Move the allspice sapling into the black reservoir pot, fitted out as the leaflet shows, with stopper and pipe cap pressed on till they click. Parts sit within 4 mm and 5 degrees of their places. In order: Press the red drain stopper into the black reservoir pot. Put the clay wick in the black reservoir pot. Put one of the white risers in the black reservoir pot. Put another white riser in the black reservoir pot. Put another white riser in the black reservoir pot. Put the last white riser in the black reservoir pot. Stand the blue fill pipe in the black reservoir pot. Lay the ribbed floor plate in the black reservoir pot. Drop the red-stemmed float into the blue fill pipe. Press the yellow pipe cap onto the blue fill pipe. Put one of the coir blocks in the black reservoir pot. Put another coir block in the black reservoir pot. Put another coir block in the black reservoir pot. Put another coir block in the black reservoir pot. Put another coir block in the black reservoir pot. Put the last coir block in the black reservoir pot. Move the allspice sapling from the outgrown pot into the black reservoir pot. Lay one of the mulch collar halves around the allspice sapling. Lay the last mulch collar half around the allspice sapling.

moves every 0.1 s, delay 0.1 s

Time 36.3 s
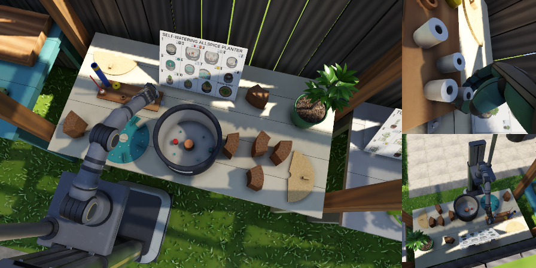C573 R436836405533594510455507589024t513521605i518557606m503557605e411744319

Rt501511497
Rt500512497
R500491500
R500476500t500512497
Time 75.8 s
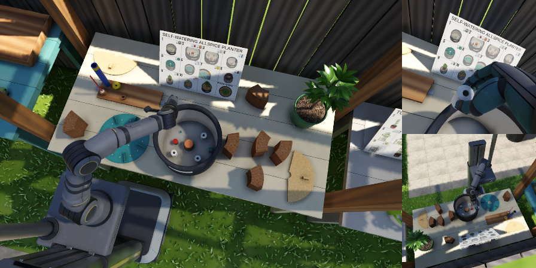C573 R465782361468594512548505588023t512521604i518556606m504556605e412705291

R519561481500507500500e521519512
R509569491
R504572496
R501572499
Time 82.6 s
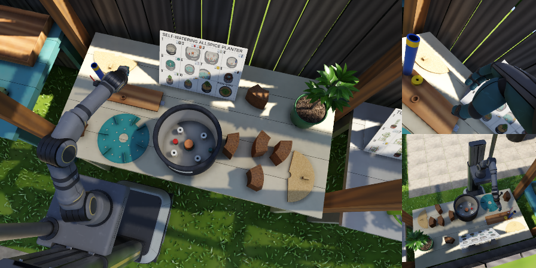C573 R408776396489599499511502599044t513511605i517568605m503567605e388707300

R441497539501488494500
R441497539501489495500
R442497539501489495500
R444502538501490496500
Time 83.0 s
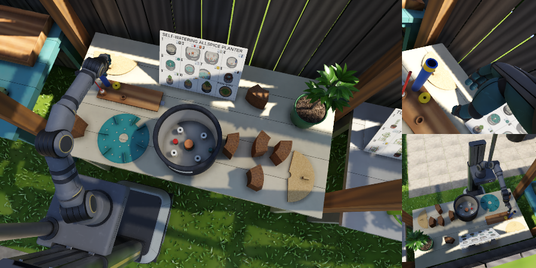C573 R388775409495600499498501600044t513511605i517568605m503567605e382716308

R449515533501492496500
R458528527501494498500
R473534517
R488531509501498500500
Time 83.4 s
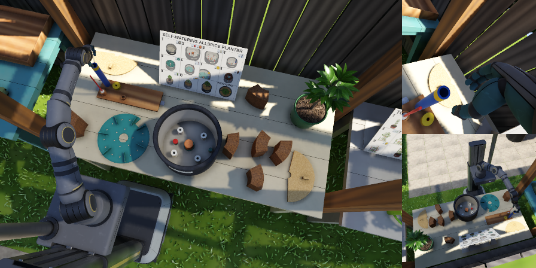C573 R371780419500600499489501599044t513511605i517568605m503567605e378730317

R497520503
R500510500501500500500
hold
R501500499
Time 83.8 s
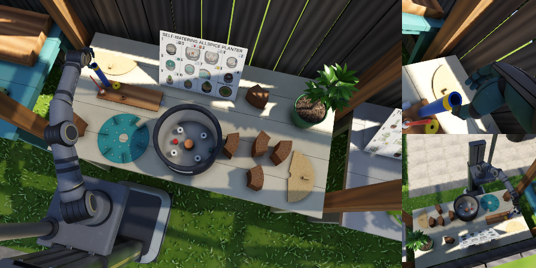C573 R369787421500600499488501599044t513511605i517568605m503567605e377732317

hold
hold
R502506500
R502516500
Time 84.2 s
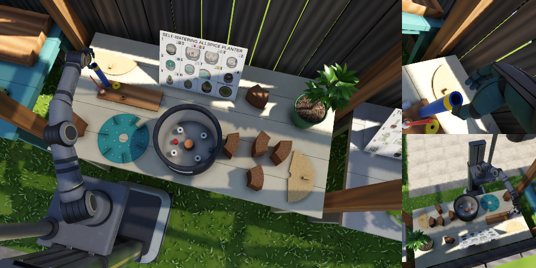C573 R369787421500600500488500599044t513511605i517568605m503567605e377732317

R502524500e496508502
R502525500t500502500i500499500m500499500
R501518500t500505500i500495500m500495500
R501511500t500505500
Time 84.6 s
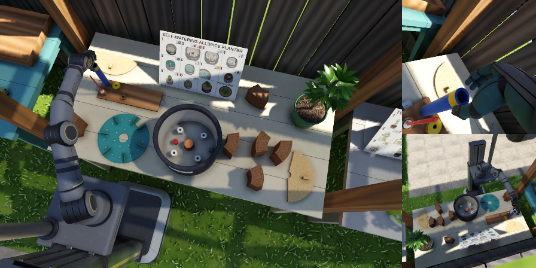C573 R370794421500600500488500599043t513512605i517567605m503567605e376734318

Rt500505500i500495500m500495500
Rt500505500i500496500m500495500
Rt500504500i500496500m500496500
Rt500504500i500496500m500495500
